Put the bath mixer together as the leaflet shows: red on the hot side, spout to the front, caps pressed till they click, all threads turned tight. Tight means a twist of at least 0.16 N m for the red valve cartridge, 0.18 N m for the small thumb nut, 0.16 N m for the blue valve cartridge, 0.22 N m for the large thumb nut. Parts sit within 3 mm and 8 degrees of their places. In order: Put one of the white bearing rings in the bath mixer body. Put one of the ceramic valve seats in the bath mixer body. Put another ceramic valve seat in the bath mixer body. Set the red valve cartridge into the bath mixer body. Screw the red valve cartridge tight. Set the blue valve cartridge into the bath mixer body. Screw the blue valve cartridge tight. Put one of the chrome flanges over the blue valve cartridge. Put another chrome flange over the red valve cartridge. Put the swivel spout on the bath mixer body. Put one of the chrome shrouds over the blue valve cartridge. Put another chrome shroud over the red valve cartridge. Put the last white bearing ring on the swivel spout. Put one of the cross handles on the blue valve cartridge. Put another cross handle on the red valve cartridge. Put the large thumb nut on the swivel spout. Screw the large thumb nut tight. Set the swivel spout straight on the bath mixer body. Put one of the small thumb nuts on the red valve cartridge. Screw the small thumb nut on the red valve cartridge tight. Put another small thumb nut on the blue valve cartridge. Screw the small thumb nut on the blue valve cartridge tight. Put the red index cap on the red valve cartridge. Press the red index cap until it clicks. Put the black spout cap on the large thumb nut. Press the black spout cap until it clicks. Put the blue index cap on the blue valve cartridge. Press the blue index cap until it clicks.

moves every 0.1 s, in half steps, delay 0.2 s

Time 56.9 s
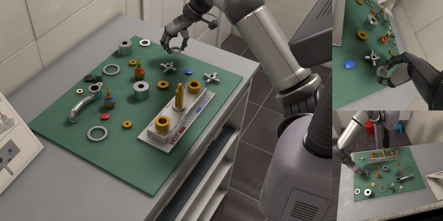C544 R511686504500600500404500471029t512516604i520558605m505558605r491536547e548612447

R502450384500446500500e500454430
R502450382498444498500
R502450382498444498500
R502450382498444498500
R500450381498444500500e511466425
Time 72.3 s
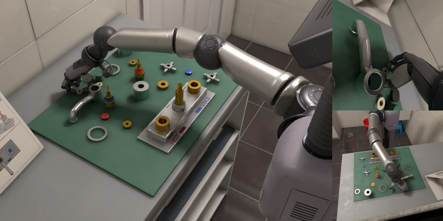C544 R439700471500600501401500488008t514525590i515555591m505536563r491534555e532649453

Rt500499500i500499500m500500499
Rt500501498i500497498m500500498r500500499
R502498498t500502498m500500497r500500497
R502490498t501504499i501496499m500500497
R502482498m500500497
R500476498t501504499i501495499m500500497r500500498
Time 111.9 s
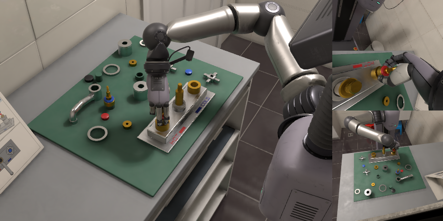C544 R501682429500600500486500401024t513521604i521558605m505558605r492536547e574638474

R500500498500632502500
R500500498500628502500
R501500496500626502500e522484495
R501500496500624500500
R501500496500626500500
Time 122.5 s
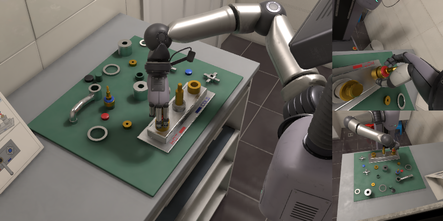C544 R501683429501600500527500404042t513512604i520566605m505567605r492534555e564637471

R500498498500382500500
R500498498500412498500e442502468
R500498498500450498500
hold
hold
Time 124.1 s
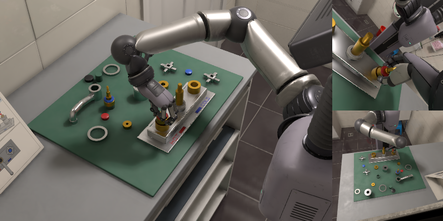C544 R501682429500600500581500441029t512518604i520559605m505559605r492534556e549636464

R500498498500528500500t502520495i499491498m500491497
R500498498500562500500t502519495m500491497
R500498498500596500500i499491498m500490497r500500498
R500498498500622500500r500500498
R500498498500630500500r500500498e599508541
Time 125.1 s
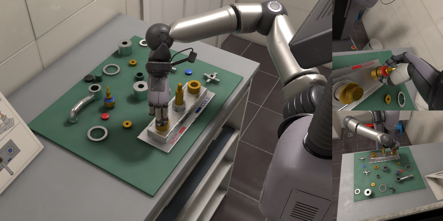C544 R501683429501600501464501407025t512520604i520558605m506558605r492534550e576637474

R501498496500624502500
R501500496500620500500
R501500496500620500500
R501500496500622500500r500501499e482450481
R500498498502626500500
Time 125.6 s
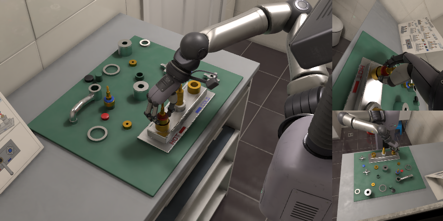C544 R501683429501600500407501464025t512520604i520558605m506558605r492535548e587634474

R500498498502630500500t505519495
R500498498502632500500e409412440
R500500498504634501500
R500500498504634501500
R498498498504628499500e397446421
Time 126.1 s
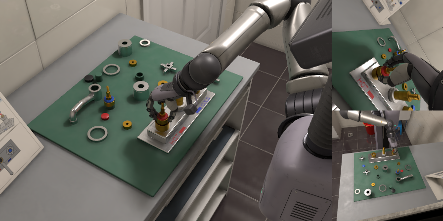C544 R501683429500600498422501563025t513521604i520558605m506558605r492536547e573617464

R498498498502620498500
R498500498502590498500
R501498496502552498500
hold
R500498498
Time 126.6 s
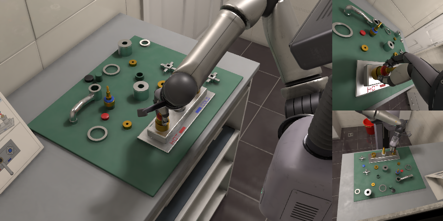C544 R501683429500600499486501599025t513521604i520558605m506558605r492536547e557609451

hold
Rt502518495m499491497
Rt501509498i499496499m500496499
R498500498500498500500t500499500i500501500m501500500
R498500498500490500500t500498500i500502500m500502500
R500500498500480500500t500497500i500503500m500503500
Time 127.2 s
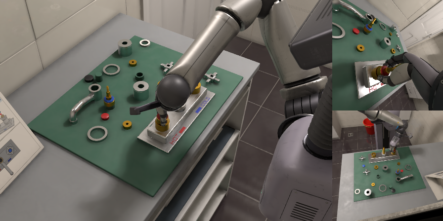C544 R501683429500600500490500599027t513519605i520559605m506559605r492536547e556609450

R500498498500452500500t500497500i500504500m500504500e530512529
R500498498500416500500t500493500i500507500m500507500r500499502
R500498498500386500500i500505500r500498505
R502500498500372500500t500496500r500498506e600558582
R500498498500368502500r500499505
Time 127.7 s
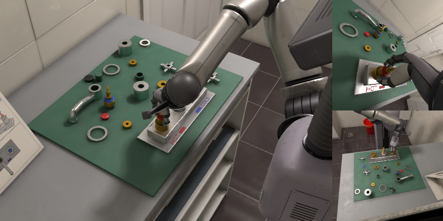C544 R501683429501600500449501586040t513513605i520566605m506566605r492535549e565612458

R500500498500368502500r500500504
R500498500500370502500
R500498498500372502500
R498498500500376502500
R498500500502378502500e518552519
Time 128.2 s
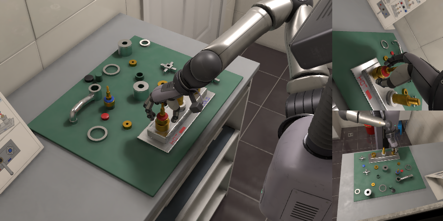C544 R502683429501600499400501506042t513512605i520566605m505567605r492534555e585629472

R498498500502378502500
R498498500500376500500
R498498498500374500500
R498500498500370502500e427508498
R499500496498368502500
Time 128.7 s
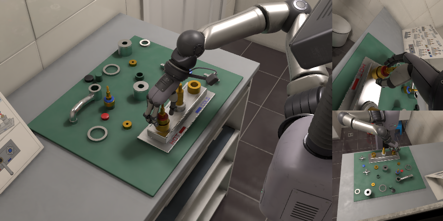C544 R501683429501600501442501419042t513512605i520566605m505567605r492534555e583636474

R499498496498366502500
R499498496498366500500
R501498496500366500500
R500498498500368500500e400500461
R500498498500376500500
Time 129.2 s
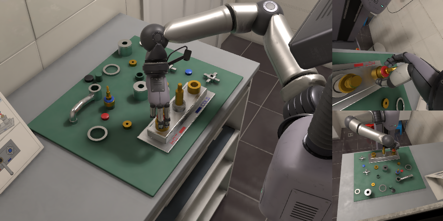C544 R501683429500600500527500404042t513512605i520566605m505567605r492534555e562635470

R500500498500394500500
R500500498500430500500
hold
hold
hold
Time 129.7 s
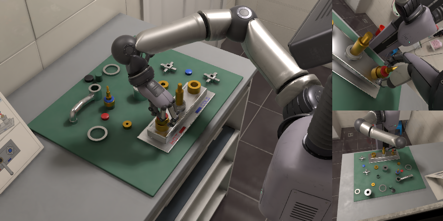C544 R501683429500600499582499443042t513512605i520566605m505567605r492534555e549635464

hold
Rt500505500i500495500m500495500
R501498496502502500500t500510500i500491500m500490500
R500498498500504500500t500506499i500498500m500497499
Rt500502500i500498500m500497500
R500498498500504500500i500496500m500495500
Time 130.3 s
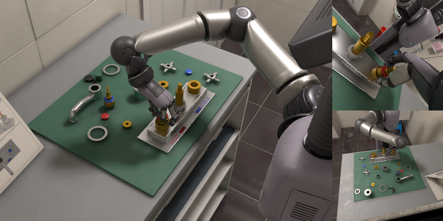C544 R501683429500600500582500443029t513518605i520560605m505560605r492534555e549635464

Rt500499500i500495500m500495500
R501498496502504500500i500495500m500497500
R500500498500506500500t500506499i500499500m500497499
R498500498500514500500t501514498i499495499m500494498r500500498
R498500498500528500500t502520495i499492497m499491496
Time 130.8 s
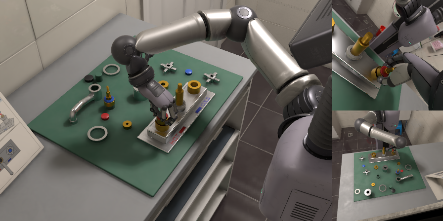C544 R501683429500600500581500441028t513517604i520558605m506558606r492534555e549635464

R500500498500562500500t502519495i499491497m499490496r500500498
R500498498500596500500t502520494i498489497m499488496r500500498
R500498498500622500500m500489496r500500498e589508543
R500498498500630500500r500500498
R500498498500632500500r500500498
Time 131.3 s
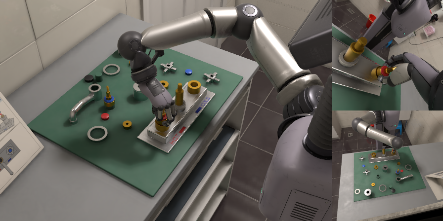C544 R501683429500600500542500409024t512520604i520557605m505557605r492534552e559635469

R500498498500632500500
R500500498500632500500r500500498
R500500498500632502500e592504511
R500498498500628502500r500501498
R500498498500624502500
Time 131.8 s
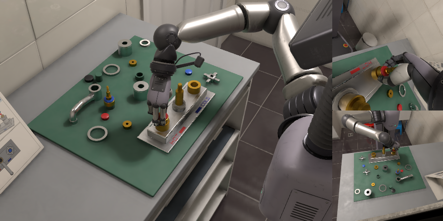C544 R501683429501600501447501415024t512520604i520557605m505557605r492534549e580636474

R500498498500620500500
R501500496500620500500r500501499
R501500496502622500500
R501500496502626500500e457424465
R500498498502630500500
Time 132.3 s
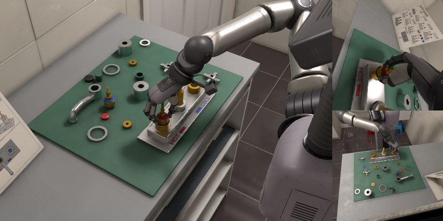C544 R501683429501600499402501481024t511520604i520557605m505557605r492536548e587629472

R500498498502632500500
R500498498504634501500e399414422
R500500498504634501500
R500500498504628499500t505519494
R500498498504618499500
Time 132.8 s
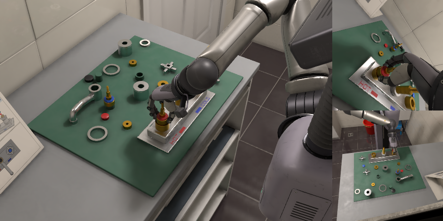C544 R501683429500600498437501577024t511520604i520557605m505557605r492536547e569611458

R501498496502588498500
R499498496502550498500
hold
hold
R499498496502500500500
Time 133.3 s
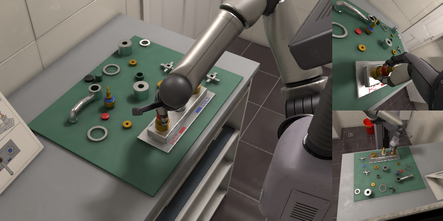C544 R501683429500600499490501599024t513520604i520557605m505557605r492536547e557606447

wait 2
Rt502518495m500490497
Rt501509498i499495499m500495499
R498498498500496498500t500499500i500501500m500500499
R498498498500486498500t500498500i500502500m500501500
R498498498500470500500t500497500i500503500m500502500
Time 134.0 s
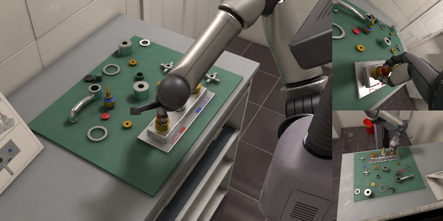C544 R501683429500600500491500600025t513520604i520558605m505558606r492536547e557606447

R500498498500436500500t500497500i500503500m500503500
R500500498500402500500t500493500i500506500m500508500r500499502e569522559
R502500498500378500500t500495500r500499504
R502500498500370500500i500504500m500505500r500499504
R500498498500368500500m500501500r500499505e603580587
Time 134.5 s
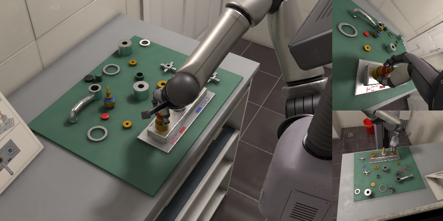C544 R501683429501600499451501587037t512514604i520564605m505564605r492535548e567609455

R500498498500368500500r500499504
R500498498500370502500r500499503
R500498500500374502500r500500502
R498498498502378502500
R498500500502382502500e507560524
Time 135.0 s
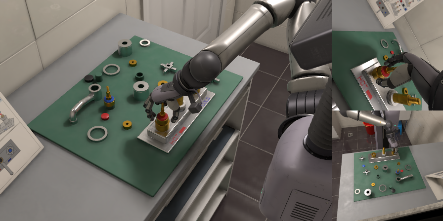C544 R502683429501600499400501508042t512512604i520566605m505567605r492534555e586626471

R498500500500382502500
R498500500500378502500
R498498500500374502500
R498498498500370502500e421508496
R499498496498368500500
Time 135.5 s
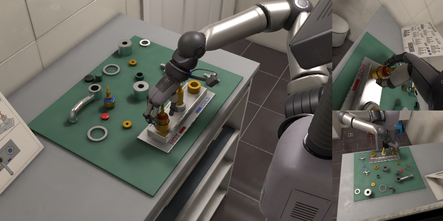C544 R501683429501600500431501427042t512512604i520566605m505567605r492534555e582635474

R499498496498366500500
R499498496498366500500
R499498496500366502500e393498463
R501500496500370500500
R500500498500378500500
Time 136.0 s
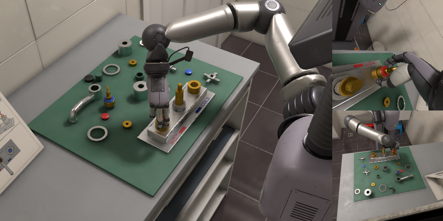C544 R501683429500600500523500403042t512512604i520566605m505567605r492534555e561635469

R500500498500404500500
R500498498500442500500
hold
hold
hold
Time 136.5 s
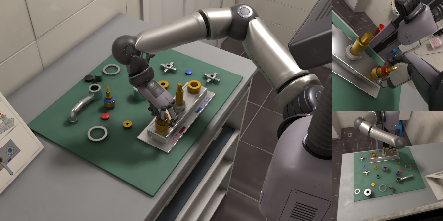C544 R501683429500600499582500442042t512512604i520566605m505567605r492534555e549634463

hold
Rt500508500i500492500m500492500
R500498498500502500500t500512500i500488500m500488500
Rt500512500i500488500m500488500
R500498498500504500500t500506500i500494500m500494500
Rt501506498i499496498m500496498
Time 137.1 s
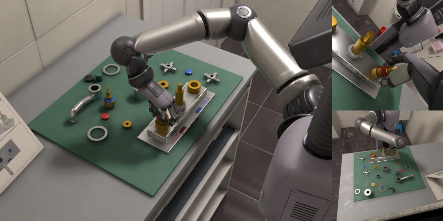C544 R501683429500600500582500443027t512519605i520559606m505559606r492534555e549634463

R500500498500504500500t502521493i498489496m500490495r500500498
Rt504533486i497483494m499484492
R500498498500506500500t505535484i498481493m499482491r500500497
R501498496500514500500t505535484i498480493m499482492
R501498496502528500500r500500498
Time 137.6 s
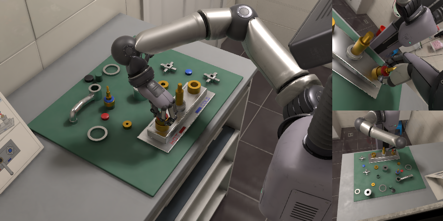C544 R501683429500600500580499441024t512521604i520557605m505557605r492534553e549634463

R501498496502562500500m499481492r500500498e541508526
R500498498502596500500t505535484r500500498
R500498498500622500500
R500498498500630500500t505534484m501483492r500500498
R500498498498632500500t505533485r500500498
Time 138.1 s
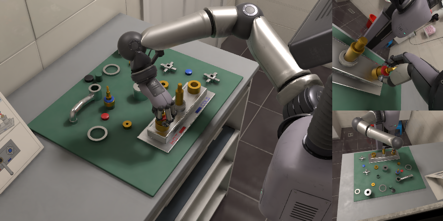C544 R501683429500600501542501409022t512521604i522556605m503556605r492534550e559635469

R502498498500632500500t505532486i495482494m502484493
R502498498500632502500i495483494r500501498
R503498497500632502500t506531487m500484493e594504511
R501500496500626502500
R501498496500620500500t506530487m499484493r499501499
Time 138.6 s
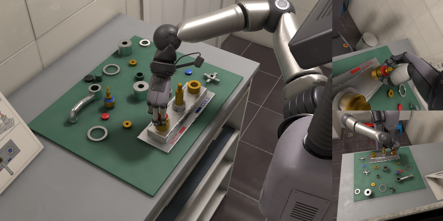C544 R501683429501600501455501410023t511521604i521557605m506557605r492535548e581635474

R501498496500616500500
R501500496500614500500
R503500497502618500500e488456481
R501500496502624500500t508532487e460448477
R501498496502628500500
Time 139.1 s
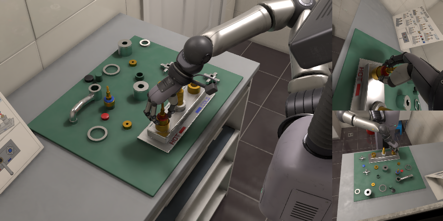C544 R501683429501600499401501487023t510521604i521557605m505557605r491536547e587628471

R500498498502632500500
R501498496502632500500e400414428
R501498496504634501500
R499498496504628501500
R499498496504620499500
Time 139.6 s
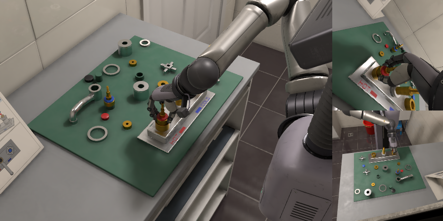C544 R501683429500600498426501568023t512521604i521557605m505557605r491536547e570613460

R500498498502596498500
R500498498502560498500t512531487i496482494m499483493
R502498498
Rt516530487i496484494
hold
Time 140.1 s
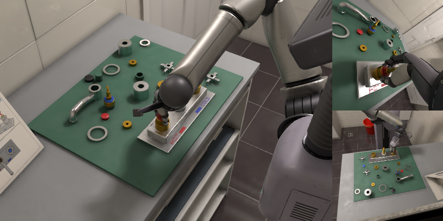C544 R501683429500600500489500599022t506522603i522555605m506558605r491536547e557607448

Rt517529488
Rt510517496i497491498m499490497
Rt500502500i500499500m500499500
Rt499499500i500501500m500501500
Rt499498500i500502500m500503500
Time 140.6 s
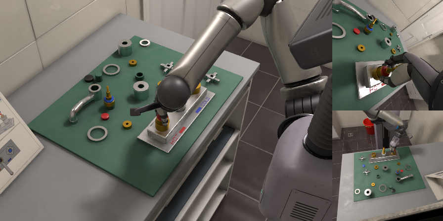C544 R501683429500600500489500599023t508521604i522556606m506558606r491536547e557606448

Rt500497499i500503499m500503499
Rt501493500i499507500m500507500r500499502
Rt504489500i500513499m500510499r500499504
Rt505491501i498511500m499507500r501499504
Rt504495501i498506500r501499505
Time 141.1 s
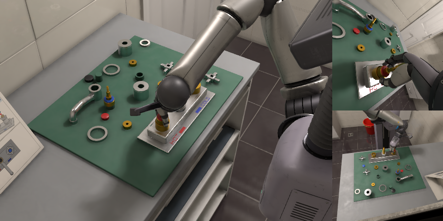C544 R501683429500600500490500600035t507515604i522562605m506564605r491535548e556606448

Rt503499500i498501500r500499505
R498488500t502500500r500499504
R496464501500496500500
R486436509500482500500
R469412520500460500500
